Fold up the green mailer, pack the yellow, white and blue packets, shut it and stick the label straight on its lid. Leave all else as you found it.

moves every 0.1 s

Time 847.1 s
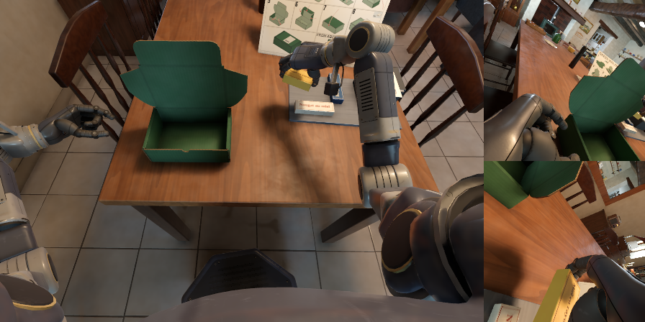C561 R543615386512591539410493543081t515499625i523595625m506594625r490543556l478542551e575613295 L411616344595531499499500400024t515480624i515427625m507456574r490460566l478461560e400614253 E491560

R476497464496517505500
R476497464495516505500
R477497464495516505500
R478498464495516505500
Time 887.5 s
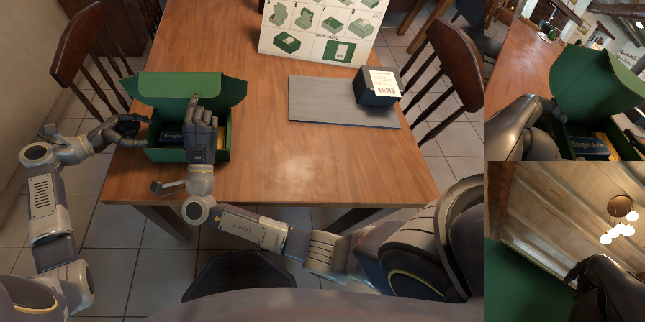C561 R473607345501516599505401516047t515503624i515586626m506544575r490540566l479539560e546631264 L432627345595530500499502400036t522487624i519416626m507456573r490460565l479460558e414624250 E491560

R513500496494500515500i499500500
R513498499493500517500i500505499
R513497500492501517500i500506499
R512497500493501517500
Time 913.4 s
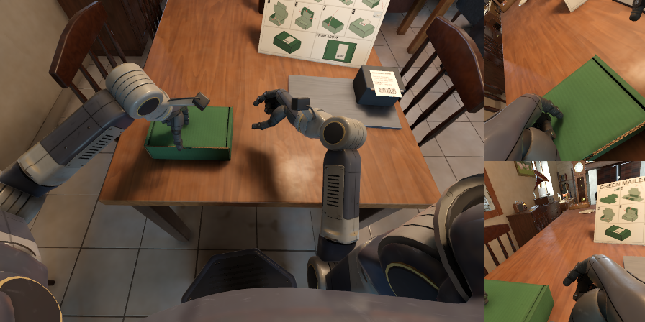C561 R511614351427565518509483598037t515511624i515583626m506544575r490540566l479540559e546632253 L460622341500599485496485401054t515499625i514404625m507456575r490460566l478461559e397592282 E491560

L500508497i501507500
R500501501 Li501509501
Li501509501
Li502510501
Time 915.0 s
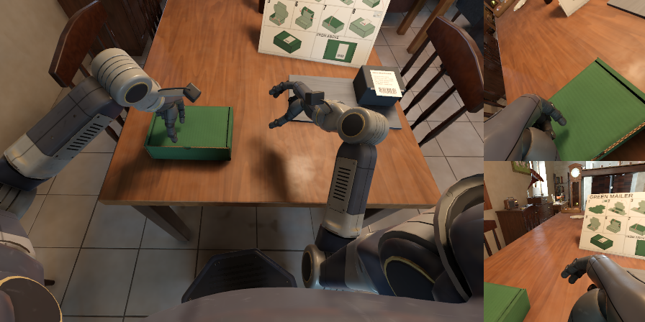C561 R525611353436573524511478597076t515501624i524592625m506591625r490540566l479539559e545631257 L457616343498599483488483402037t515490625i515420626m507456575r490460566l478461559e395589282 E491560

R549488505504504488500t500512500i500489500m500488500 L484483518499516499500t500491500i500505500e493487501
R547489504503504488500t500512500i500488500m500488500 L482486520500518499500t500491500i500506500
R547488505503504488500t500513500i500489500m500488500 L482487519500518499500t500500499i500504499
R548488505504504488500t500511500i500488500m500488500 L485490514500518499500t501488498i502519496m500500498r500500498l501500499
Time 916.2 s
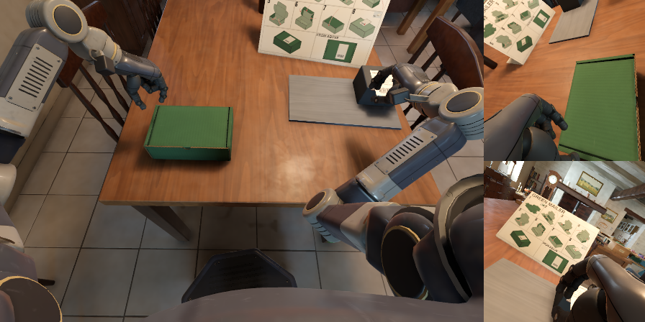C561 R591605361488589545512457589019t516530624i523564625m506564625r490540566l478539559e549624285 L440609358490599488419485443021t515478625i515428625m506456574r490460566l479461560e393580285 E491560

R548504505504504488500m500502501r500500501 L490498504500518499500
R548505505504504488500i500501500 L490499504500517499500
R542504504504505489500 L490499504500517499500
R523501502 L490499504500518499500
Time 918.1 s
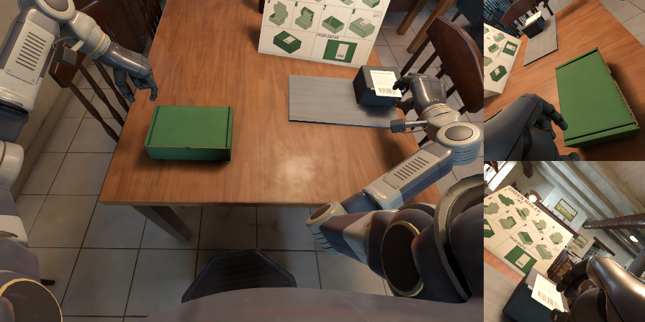C561 R611614368507575566507433574023t515528625i524566625m506566625r490540567l478539560e550628276 L434609361488599492404486478021t515478625i515428625m506456574r490460566l479461560e397576291 E491560

R502517511512500499500e494502493
R501512512
R501507513502500500500
R501505514
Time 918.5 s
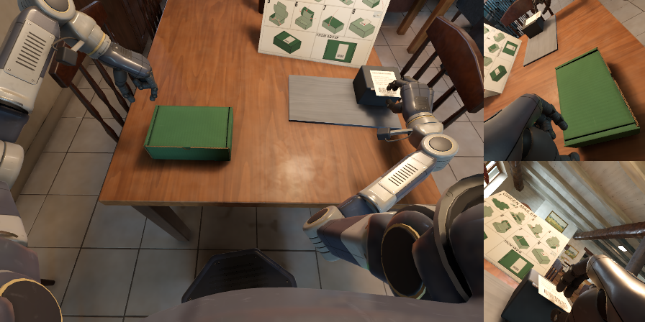C561 R612621374508564576506424564023t515528625i524566625m506566625r490540567l478539560e549628276 L434609361488599492404486478021t515478625i515428625m506456574r490460566l479461560e397576291 E491560

R501505513
R501502508
R500500502
hold
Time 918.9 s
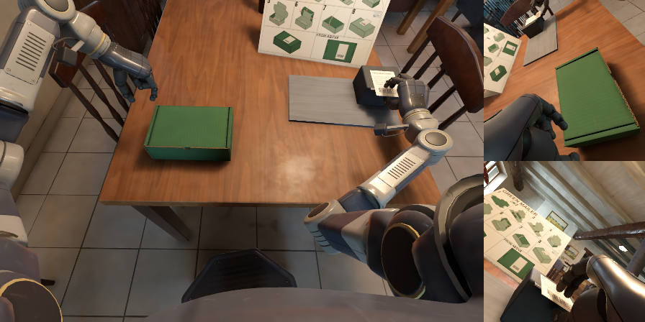C561 R612623378508564576506424564023t515528625i524566625m506566625r490540567l478539560e549627279 L434609361488599492404486478021t515478625i515428625m506456574r490460566l479461560e397576291 E491560

hold
Rt500505500i500497500m500496500
Rt500506500i500496500m500495500
Rt500506500i500496500m500495500
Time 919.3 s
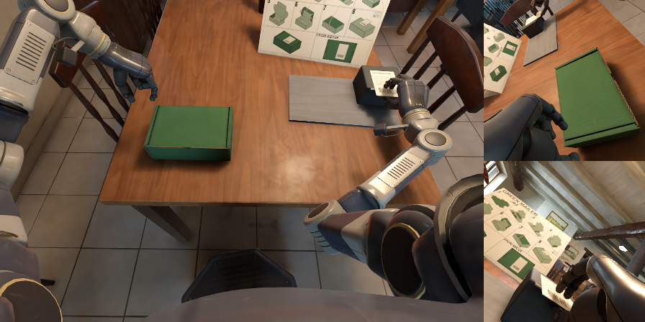C561 R612623378508564576506424564017t515531625i524563625m506562625r490540567l478539560e549627279 L434609361488599492404486478021t515478625i515428625m506456574r490460566l479461560e397576291 E491560

Rt500505500i500496500m500495500
Rt500505500i500496500m500495500
Rt500505500i500495500m500495500
Rt500505500i500495500m500495500
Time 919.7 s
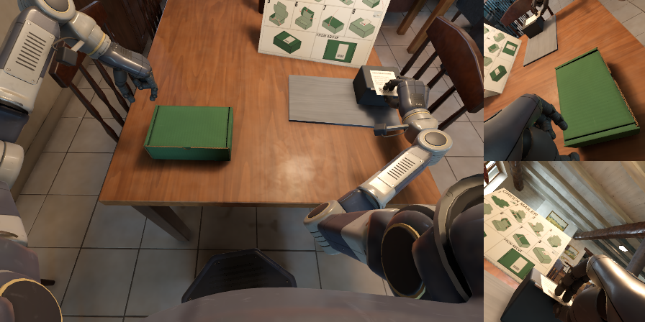C561 R612622378508564576506423564006t515537625i524558625m506557626r490540567l478539560e549627279 L434609361488599492404486478021t515478625i515428625m506456574r490460566l479461560e397576291 E491560

Rt500500499i500495500m500500499
Rm500500499
Rt500508498i499498499m500496498r500500499l501500499
Rt501514496i499496498m500493498r500500497l501500497
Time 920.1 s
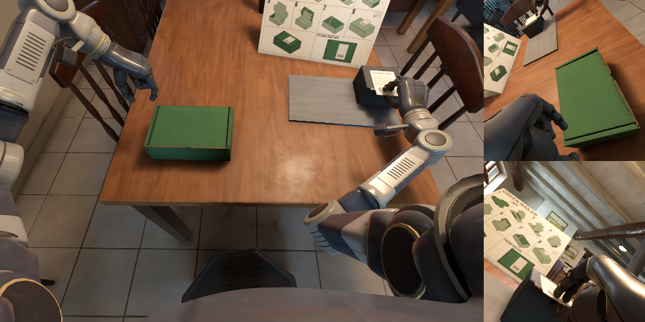C561 R612622378508564576506423564005t515537624i524556626m506557625r490540566l479539560e549627279 L434609361488599492404486478021t515478625i515428625m506456574r490460566l479461560e397576291 E491560

Rt501518494i499494497m499491497
Rt501513496i498492497m499490496r500500497l500500497
Rm499490495r500500497l500500498
Rt501510497i498492497r500500497l500500498
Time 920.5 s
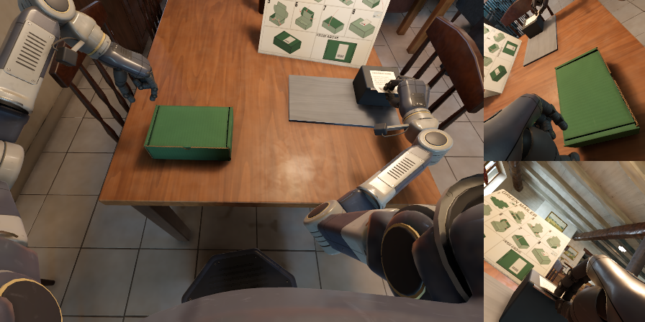C561 R612622378508564576506423564000t515543623i523556625m506557626r490540562l479540556e549627279 L434609361488599492404486478021t515478625i515428625m506456574r490460566l479461560e397576292 E491560

Rm499490495r500500497l501501498
R501502500r500500497l501501498
Rl500501498
Rr500501497l500500498
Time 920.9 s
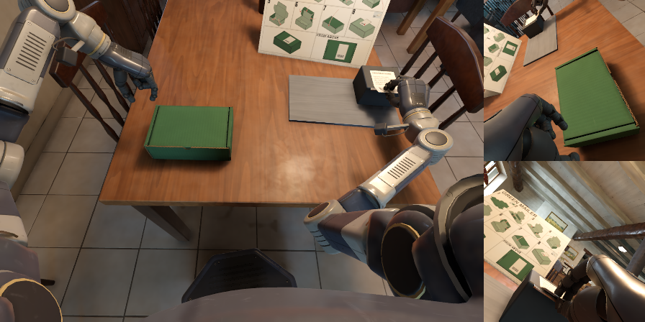C561 R612622379508564577506423564000t515543624i523556625m506556625r490540559l479541554e550627279 L434609361488599492403486478021t515478625i515428625m506456574r490460566l479461560e397576292 E491560

R501502499
Rl500501498
hold
Rr499501499
hold
R501500499
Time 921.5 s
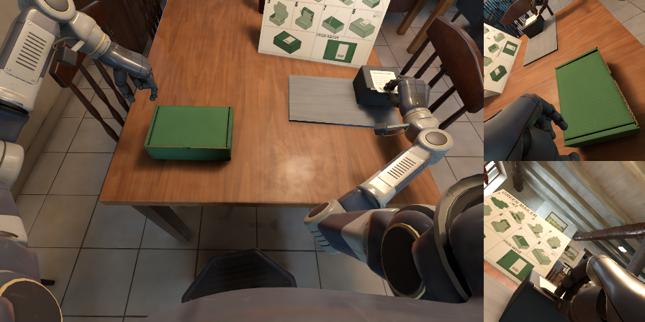C561 R612622378508564577506423564000t515543624i523556625m506556625r490541556l478542551e550627279 L434609361488599492404486478021t515478625i515428625m506456574r490460566l479461560e397576291 E491560

R501494497m500490495r500502499
R500486495
R500476492
R499469490m500494497
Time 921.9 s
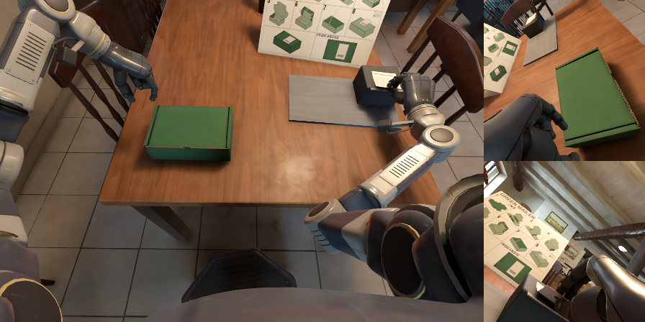C561 R612616377508564576506424564000t515543624i523554625m506553624r490543556l478542551e550627279 L434609361488599492404486478021t515478625i515428625m506456574r490460566l479461560e397576291 E491560

R499462489
R497458488
R484465490499500500500
R470476492498500500500
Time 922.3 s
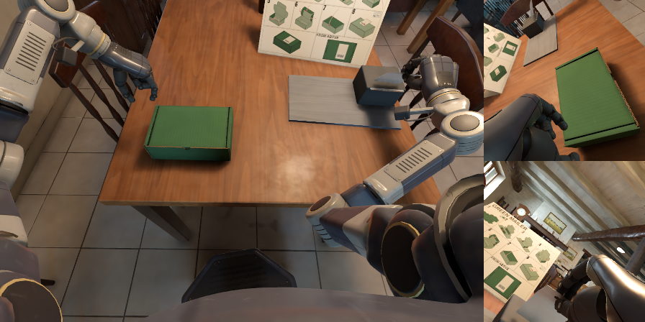C561 R609600372508565576507424565000t515543624i523554625m507553624r490543556l478542551e550626282 L434609361488599492404486478021t515478625i515428625m506456574r490460566l479461560e397576291 E491560

R457485495497499500500
R450492498497499500500
R448495499497500501500e484506480
R448495498497500501500
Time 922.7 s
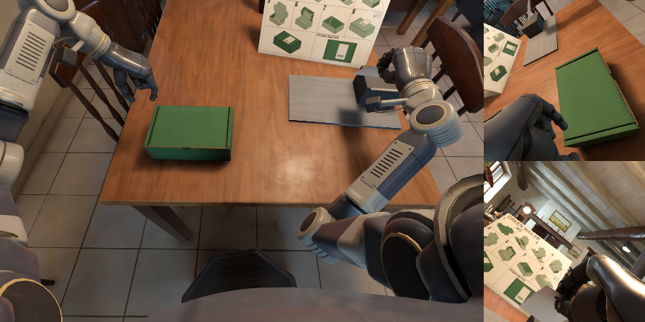C561 R588596371507569572507427568000t515543624i523554625m507553624r490543556l478542551e544628274 L434609361488599492404486478021t515478625i515428625m506456574r490460566l479461560e397576291 E491560

R448495498497499500500
R448495498496499500500
R448495499496499501500
R449496499496499501500
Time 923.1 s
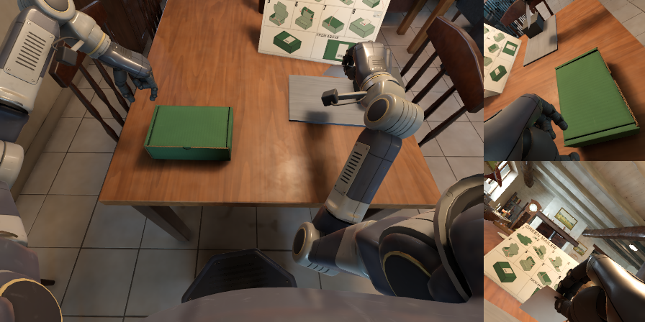C561 R565594371506572569506431572000t515543624i523554625m507553624r490543556l478542551e541630267 L434609361488599492404486478021t515478625i515428625m506456574r490460566l479461560e397575291 E491560

R449496499497499500500
R449495498497500500500
R449496496
R449497493
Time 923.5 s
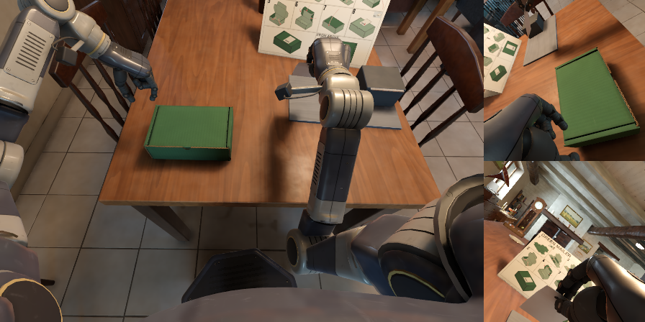C561 R542592370506575566506434575000t515543624i523554625m507553624r490543556l478542551e537629266 L434609361488599492404486478021t515478625i515428625m506456574r490460566l479461560e397576291 E491560

R450499488502499500500
R451501484505499500500
R452502483507499500500
R451502483507499500500
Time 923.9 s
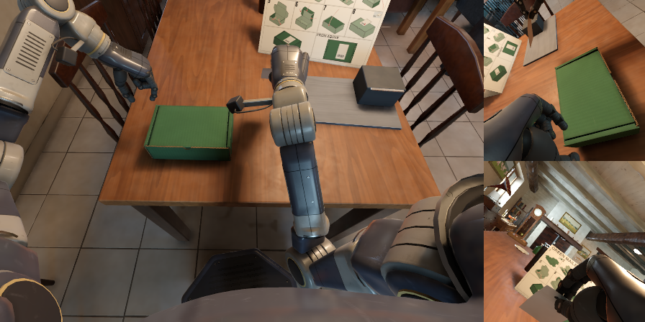C561 R519592365505571570505429571000t515543624i523554625m507553624r490543556l478542551e538630260 L434609361488599492403486478021t515478625i515428625m506456574r490460566l479461560e397576291 E491560

R451502483507499499500
R451502483507500499500
R451502483507500500500
R452501483507499500500e487498499
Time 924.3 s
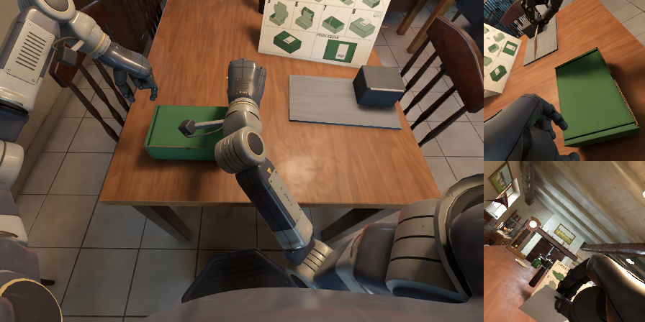C561 R497593358506563578504422563000t515543624i523554625m507553624r490543556l478542551e537630258 L434609361488599492403486478021t515478625i515428625m506456574r490460566l479461560e397576291 E491560

R452502483506499500500e484497500
R451502483506500500500
R451501483507500500500
R454504484506499500500
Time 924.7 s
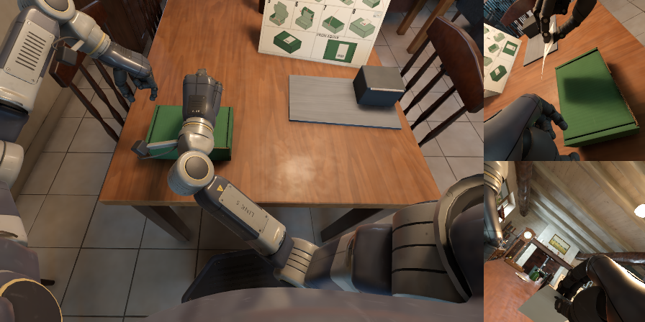C561 R474593351505554584503416554000t515543624i523554625m507553624r490543556l478542551e529629259 L434609361488599492403486478021t515478625i515428625m506456574r490460566l479461560e398575291 E491560

R467516491505499500500
R480525499
R492519502501500500500
hold
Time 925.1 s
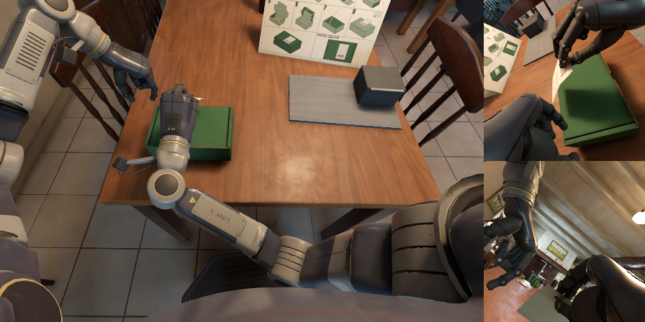C561 R464601350505550586503413550000t515543624i523554625m507553624r490543556l478542551e527628260 L434609361488599492403486478021t515478625i515428625m506456574r490460566l479461560e398575291 E491560

hold
hold
hold
hold
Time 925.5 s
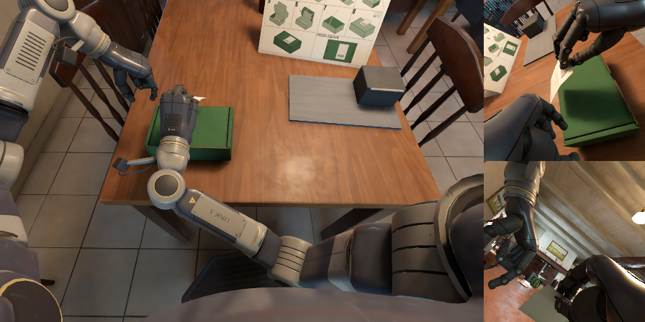C561 R464601350505550586503414550000t515543624i523554625m507553624r490543556l478542551e527628260 L434609361488599492403486478021t515478625i515428625m506456574r490460566l479461560e398575291 E491560

hold
R503499500
hold
hold
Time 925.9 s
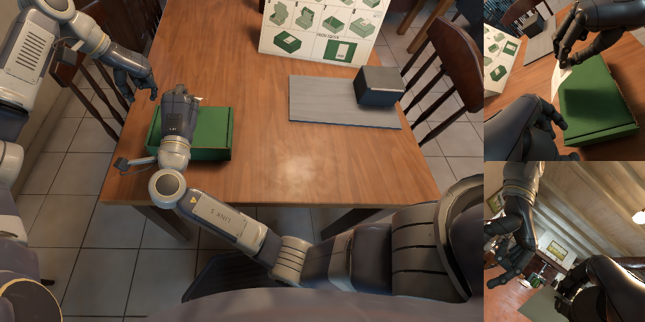C561 R464601350505550586503414550000t515543624i523554625m507553624r490543556l478542551e527628260 L434609361488599492403486478021t515478625i515428625m506456574r490460566l479461560e398576291 E491560

hold
R501512497
R500523494
R500522492
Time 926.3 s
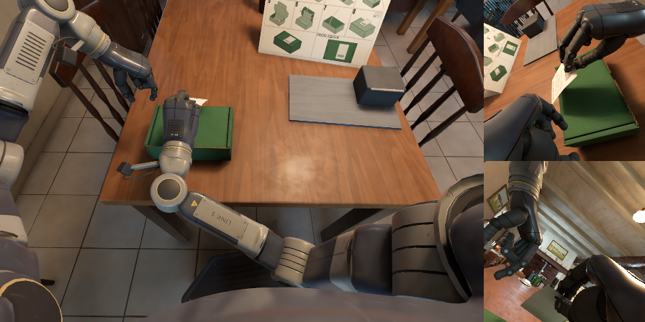C561 R464606349505550586503414550000t515543624i523554625m507553624r490543556l478542551e529628259 L434609361488599492403486478021t515478625i515428625m506456574r490460566l479461560e398576291 E491560

R501517490
R501515489
R501514489
R501515490
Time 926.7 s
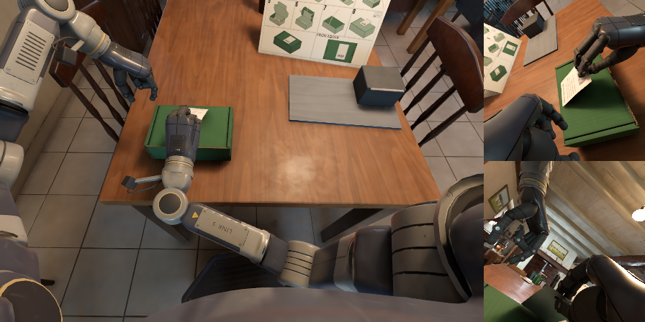C561 R464613345505550586503413550000t515543624i523554625m507553624r490543556l478542551e532629258 L434609361488599492403486478021t515478625i515428625m506456574r490460566l479461560e398575291 E491560

R500515492
R501515493
R501515494
R501509496
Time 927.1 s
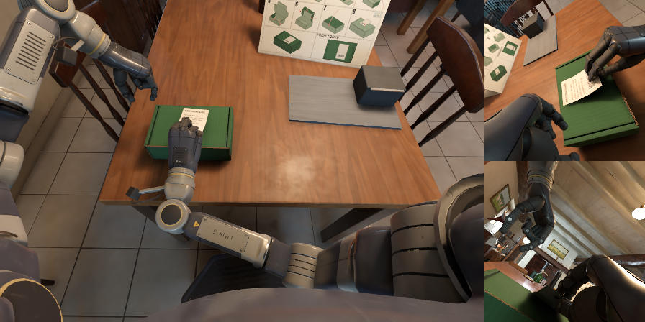C561 R464621342505550586503413550000t515543624i523554625m507553624r490543556l478542551e534630257 L434609361488599492403486478021t515478625i515428625m506456574r490460566l479461560e398575291 E491560

hold
hold
hold
R501499499500498500500 L518504498e503501503
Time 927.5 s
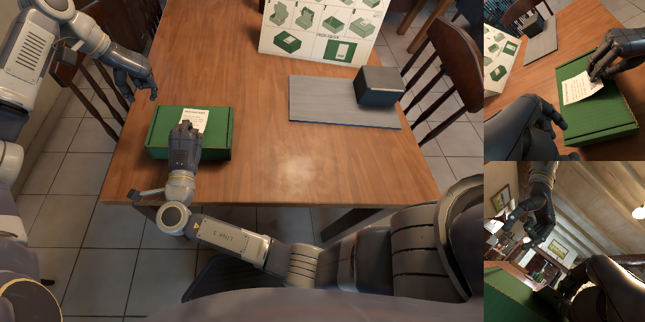C561 R464621341505550586503414550000t515543624i523554625m507553624r490543556l478542551e535630257 L434609361488599492403486478021t515478625i515428625m506456574r490460566l479461560e398575291 E491560

R500499498500496500500 L534508498e508504506
R501500497500496500500 L541510498e512508507
R501499497500496500500 L540511498e513509507
R500500498500497500500t500509496i500495498m499493496 L536516497e513510507
